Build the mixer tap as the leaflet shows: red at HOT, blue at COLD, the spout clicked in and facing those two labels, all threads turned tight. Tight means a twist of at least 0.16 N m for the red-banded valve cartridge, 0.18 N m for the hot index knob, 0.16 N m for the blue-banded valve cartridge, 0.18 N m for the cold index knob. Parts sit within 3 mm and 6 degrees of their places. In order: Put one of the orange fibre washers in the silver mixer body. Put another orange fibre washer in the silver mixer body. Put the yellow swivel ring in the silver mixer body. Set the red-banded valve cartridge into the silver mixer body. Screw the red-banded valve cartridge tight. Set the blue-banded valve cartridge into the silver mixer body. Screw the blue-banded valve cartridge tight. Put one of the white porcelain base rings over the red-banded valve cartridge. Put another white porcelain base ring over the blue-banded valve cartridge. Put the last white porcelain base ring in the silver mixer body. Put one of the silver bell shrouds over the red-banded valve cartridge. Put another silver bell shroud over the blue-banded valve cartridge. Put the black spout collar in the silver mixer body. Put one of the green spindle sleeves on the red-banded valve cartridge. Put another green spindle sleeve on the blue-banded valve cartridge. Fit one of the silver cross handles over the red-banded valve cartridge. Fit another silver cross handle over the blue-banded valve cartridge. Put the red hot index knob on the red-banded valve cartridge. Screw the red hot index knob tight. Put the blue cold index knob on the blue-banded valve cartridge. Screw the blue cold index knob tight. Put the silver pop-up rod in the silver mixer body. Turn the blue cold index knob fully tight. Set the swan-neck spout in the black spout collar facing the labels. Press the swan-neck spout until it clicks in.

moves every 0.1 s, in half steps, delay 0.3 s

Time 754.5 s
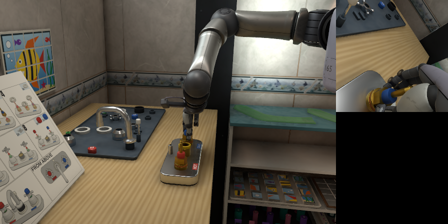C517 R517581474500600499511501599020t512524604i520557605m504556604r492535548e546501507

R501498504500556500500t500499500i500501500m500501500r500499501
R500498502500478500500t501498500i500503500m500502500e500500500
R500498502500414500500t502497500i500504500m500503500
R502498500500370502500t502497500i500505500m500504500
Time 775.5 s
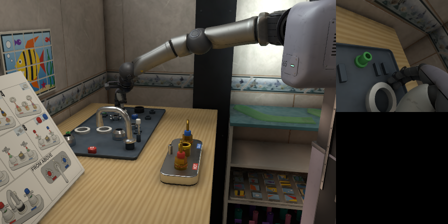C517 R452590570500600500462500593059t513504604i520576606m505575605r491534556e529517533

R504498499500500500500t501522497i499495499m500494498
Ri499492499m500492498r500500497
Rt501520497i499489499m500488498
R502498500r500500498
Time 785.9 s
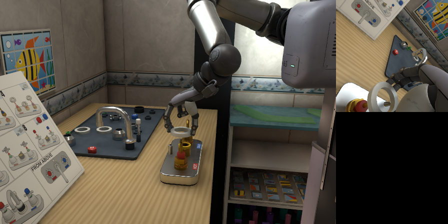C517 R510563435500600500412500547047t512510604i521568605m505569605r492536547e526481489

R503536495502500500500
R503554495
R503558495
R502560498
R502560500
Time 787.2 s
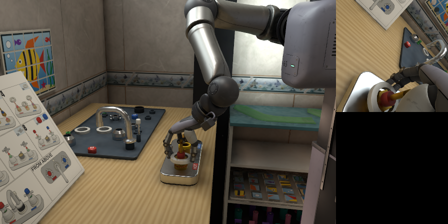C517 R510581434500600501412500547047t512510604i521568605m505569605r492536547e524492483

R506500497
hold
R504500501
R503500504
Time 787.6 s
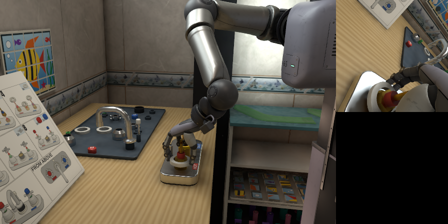C517 R510582434500600501412500547047t513510605i521568605m505569605r492536547e524493482

R501500504
R498500500
hold
R500502498
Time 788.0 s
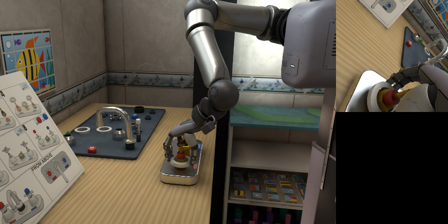C517 R510583434500600501412500547047t513510605i521568605m505569605r492536547e524493482

R504502497
hold
hold
hold
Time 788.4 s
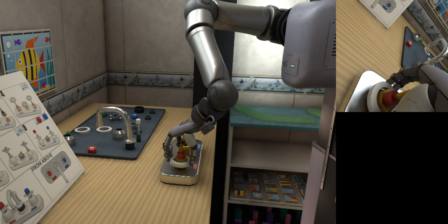C517 R510583434500600501412500547047t513510605i521568605m505569605r492536547e524493482

R502506500
R502512500
R502514500
R500512500
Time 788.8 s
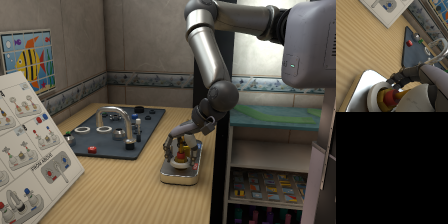C517 R510583434500600501412500547047t513510605i521568605m505569605r492536547e524494482

R500510500
hold
R502504500
hold
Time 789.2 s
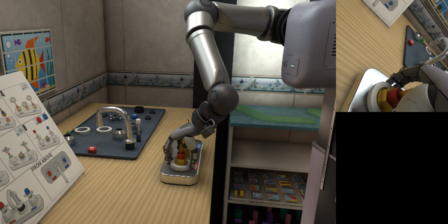C517 R510585434500600501412500547047t513510605i521568605m505569605r492536547e524495482

hold
hold
Rt501514499i499493500m500493499
Rt500505500i499498500m500498500
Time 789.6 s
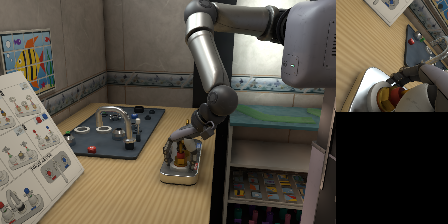C517 R510586434500600501412500547047t513509605i521569605m505569605r492536547e524496481

Rt500499500i500501500m500501500
Rt500498500i500502500m500502500
Rt500497500i500503500m500503500
Rt500496500i500504500m500505500
Rt500495500i500505500m500507500r500499504
Rm500507500
Rt500498500m500506500r500499504
Ri499501500r500499504
Rm500503500r500499504
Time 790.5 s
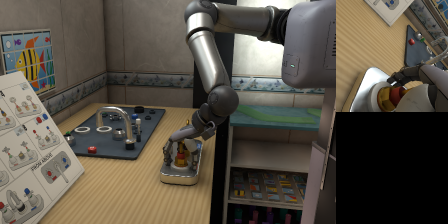C517 R510586434500600501412500547057t513504605i521574605m505574605r492536548e524496481

Rr500499503
Rm500501500
hold
R500494500m500499500
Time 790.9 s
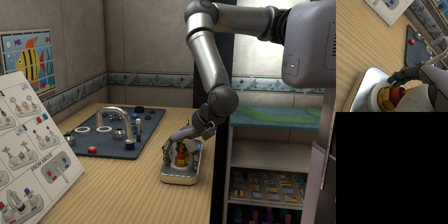C517 R510586434500600501412500547063t512502605i520576605m505578605r492534554e524496481

R500472500
R500440500m500498500
R502404500m500498500
R501380506e506428542
R495396542500506500500
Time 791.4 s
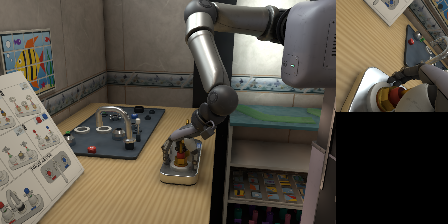C517 R510585434500600501412500547063t512502605i520576605m505578605r492534555e524495482

R489430583500514500500
R482464621500522500500
R477484640500524500500
R472492647500526500500
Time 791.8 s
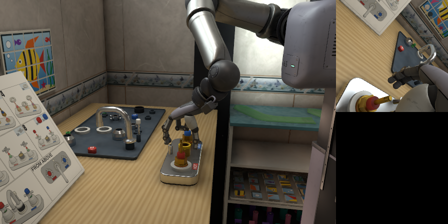C517 R510569436500600501412500548062t512502605i520576605m505577605r492534555e525485487

R466496647500526500500
R457498642500526500500
R446498638500526500500e525502611
R433500632500526500500
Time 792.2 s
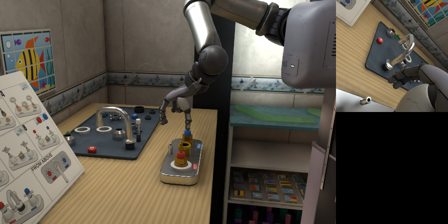C517 R506565456500600500418500558062t512502605i520576605m505577605r492534555e525479504

R422500626500526500500
R410502618502528500500
R400502608502526500500
R388504596502526502500
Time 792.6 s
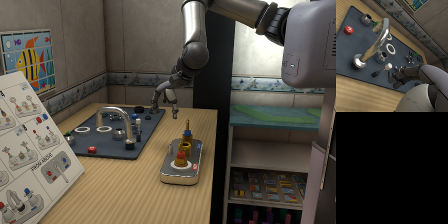C517 R499565478500600500427500569062t512502605i520576605m505577605r492534555e529478523

R380508585500526502500
R374512576500526502500
R370518567500526502500
R367526559500526502500
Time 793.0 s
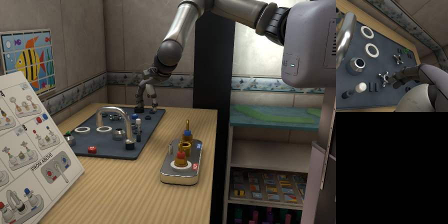C517 R483565496501600500438501579062t512502605i520576605m505577605r492534555e532481531

R369536553500526502500
R388550541500524502500
R414562530500520502500
R448564514500514502500
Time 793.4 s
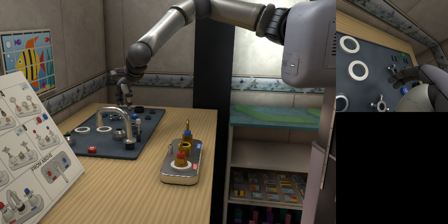C517 R463568508501600500450500587062t512502605i520576605m505577605r492534555e528487527

R474558505
R491538498
R499520496
hold
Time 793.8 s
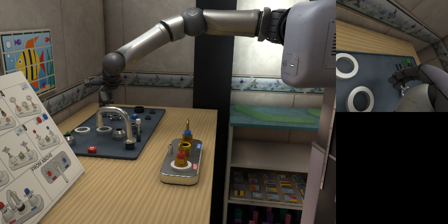C517 R447577514501600500461500592062t512502605i520576605m505577605r492534555e522502515

hold
hold
R502498498
hold
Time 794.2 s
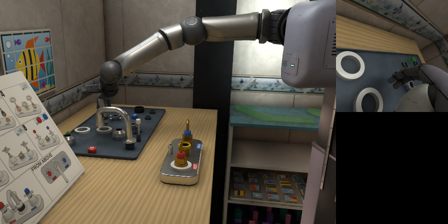C517 R446582514500600500462500593062t512502605i520576605m505577605r492534555e522507512

R502508498
R502524498
R502538498
R502542498
R502536498
R502526498
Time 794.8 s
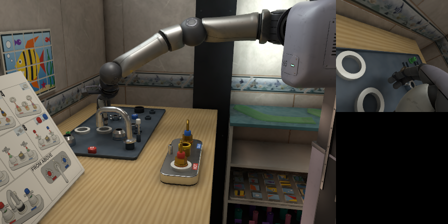C517 R445583514500600500462500593062t512502605i520576605m505577605r492534555e522508511

R502518498
R502512500
Rt500507500i500492500m500492500
R502504500t500511500i500488500m500488500
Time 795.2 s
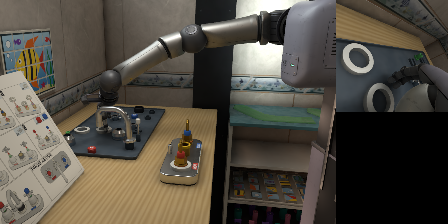C517 R445590514500600500462500593062t512502605i520576605m505577605r492534555e522514509

Rt500511500
R502500498t500501500i500501500m500500499
Rt501508500i500499500m500499500r500500498
Rt501515499i499495500m500495499
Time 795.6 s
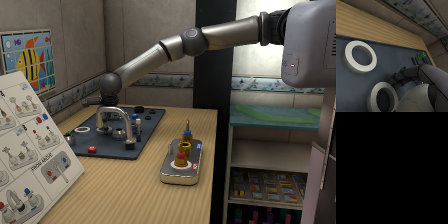C517 R445591514500600500462500593051t513507605i520570606m505571605r492534555e522515508

Ri499493499r500500497
Rt502517498i499490499m500490499
Rr500500498
Rm500491498r500500498
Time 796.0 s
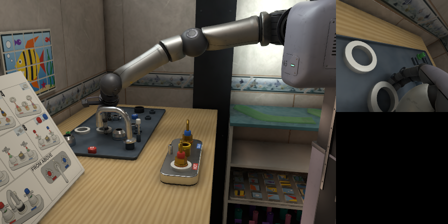C517 R445591514500600500462500593049t512509605i520570606m505570605r492534554e522516507

R502496498i499490499r500500498
R504472497t501517497r500500498
R506440497
R517402491r500501498
R532378484
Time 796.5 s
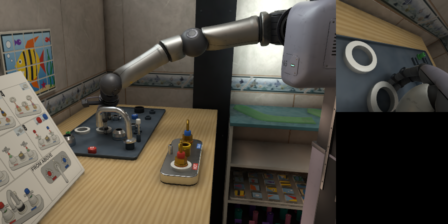C517 R445591514500600500462500593047t513509605i520569605m505569605r492534550e522516507

R555372469
R578380457
R600402445m500492499r500501499
R616424436
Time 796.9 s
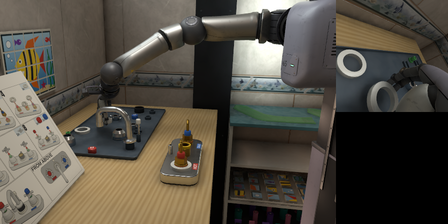C517 R447580513500600500462500593047t513509604i520568605m505569605r492535548e522504514

R627446430e532434539
R633464427
R636478424
R636488424
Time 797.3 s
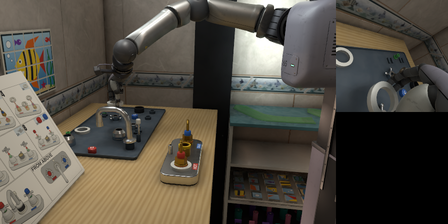C517 R460564506499600500462500592047t513509604i520569605m505569605r492536547e526487523

R638494424
R638498422
R638500422
R634502422
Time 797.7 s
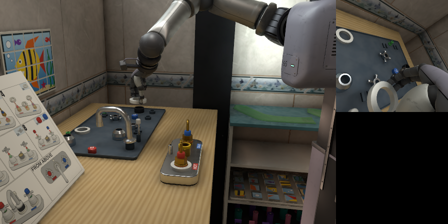C517 R481559495499600500462500592047t513509604i520569605m505569605r492536547e530479526

R625504430
R609508439
R579518457
R548526473
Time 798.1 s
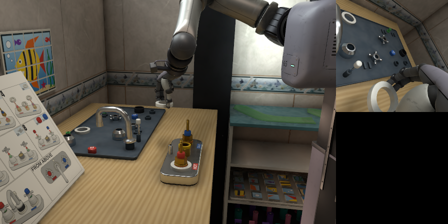C517 R502559483499600500462500592047t513509604i520569605m505569605r492536547e530476521

R524524485
hold
hold
hold
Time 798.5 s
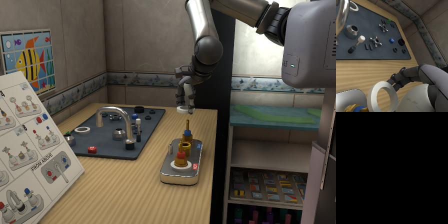C517 R516561475500600500462500593047t513509604i520569605m505569605r492536547e528476514

hold
hold
hold
R500518500
R500538498502500498500e488528488
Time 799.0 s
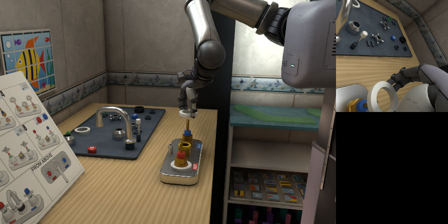C517 R517563474500600500462500593047t513509604i520569605m505569605r492536547e527477513

R500554498e483540485
R500560498
R500560498
R502560500
R502552500
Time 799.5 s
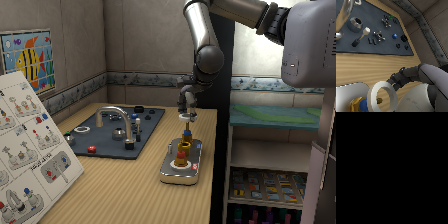C517 R517568474501600501462500593047t513509604i520569605m505569605r492536547e526480511

R502544500
R502532498
R502524498
R502514500
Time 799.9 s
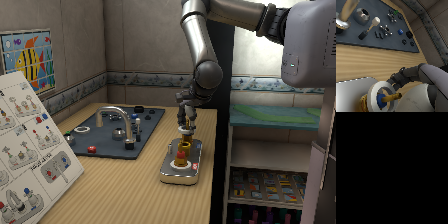C517 R517577474501600501462500593047t513509604i520569605m505569605r492536547e523486509

R500508502
R498504500
R497502496
R501500494
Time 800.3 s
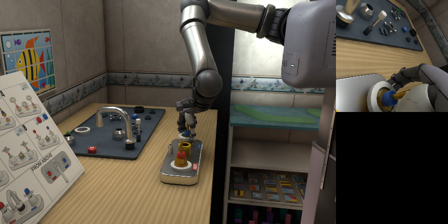C517 R517582474501600501462500593047t513509604i520569605m505569605r492536547e522489507

R505500495
R506500499
R506500501
R503500504
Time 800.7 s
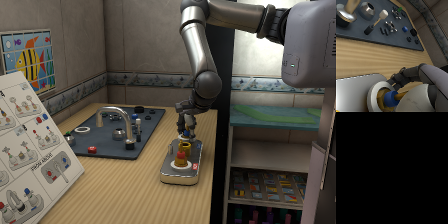C517 R516583474501600501462500593047t512509604i520568605m505569605r492536547e522490507

R499500504
R498500500
R500502498
R501502496
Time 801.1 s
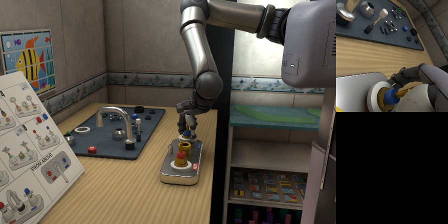C517 R517583474501600501462500593047t512509604i520568605m505569605r492536547e522490507

hold
hold
hold
R502506500
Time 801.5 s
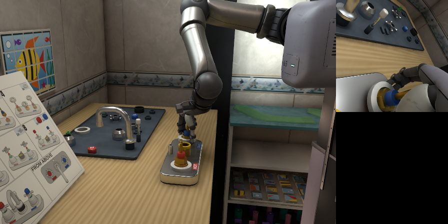C517 R517583474501600501462500593047t512509604i520568605m505569605r492536547e522490507

R502512500
R502514500
R502512498
R502508498
R502506498
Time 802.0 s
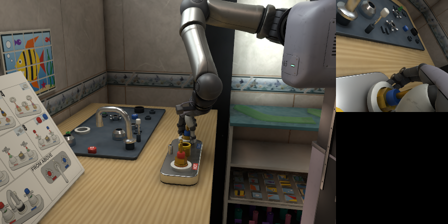C517 R517584474501600501462500593047t512509604i520568605m505569605r492536547e522491506

hold
hold
Rt501513499i500493500m500494499
Rt500504500i500498500m500498500
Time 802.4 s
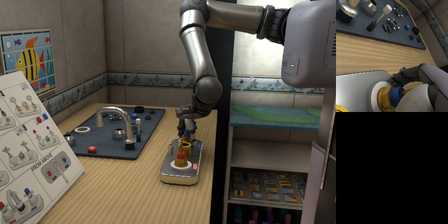C517 R517586474501600501462500593047t512509604i520568605m505569605r492536547e522492506

Rt500499500i500501500m500501500
Rt500498500i500502500m500502500
Rt500498500i500504500m500504500
Rt500497500i500505500m500505500
Rt500495500i500508500m500507500r500499504
Rt500497500i500508500m500507500
Rr500499505
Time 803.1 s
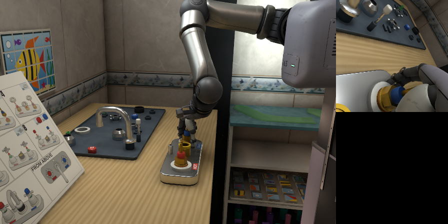C517 R517586474501600501462500593053t512506604i520570605m505571605r492536547e522492506

R500500500i500501500m500504500r500499505
Ri500498500
hold
Rr500500501
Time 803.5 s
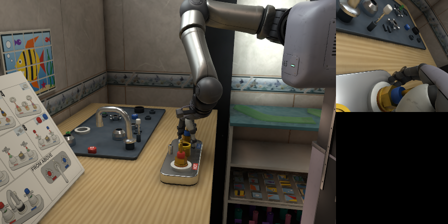C517 R517586474501600501462500593063t512502604i520578606m505577605r492534552e522492506

hold
R500496500m500501501
R502474500
R502444500m500500501
R502408498m500498500
R502384500
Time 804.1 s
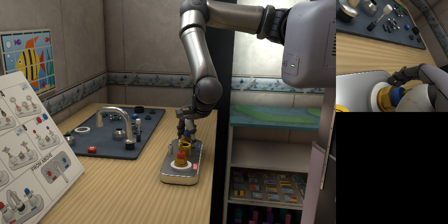C517 R517586474501600501462500593063t512502604i520577606m505578605r492534555e522492506

R502382500m500498499
R502396500
R502430500
Re509484515
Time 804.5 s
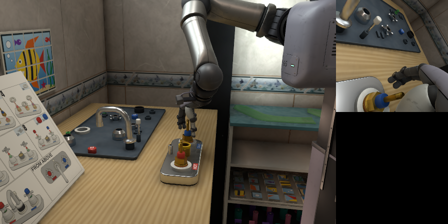C517 R517575474501600501462500593062t512502604i520577606m505577606r492534555e524484509

hold
R502496498
hold
hold
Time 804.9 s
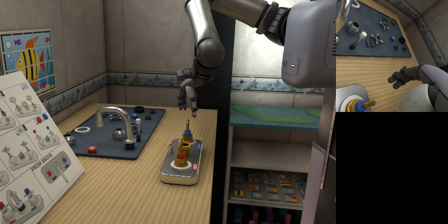C517 R517562474501600501462500593062t512502604i520577606m505576605r492534555e527476513

B504499496
B515498483
B531495466
B545492450
